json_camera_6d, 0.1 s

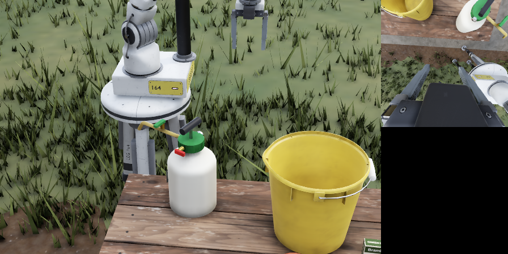R 176 -248 1740, 3 84 54, -99 -7 15, 76. Camera 1888, -3 -84 -54
{"arm": {"position": [0.176, -0.248, 1.740], "rotation": [-0.165, 0.534, -0.829, -0.986, -0.066, 0.154], "gripper": 0.076}}

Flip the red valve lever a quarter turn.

{"arm": {"position": [0.146, -0.219, 1.723], "rotation": [-0.233, 0.528, -0.817, -0.972, -0.103, 0.211], "gripper": 0.063}}
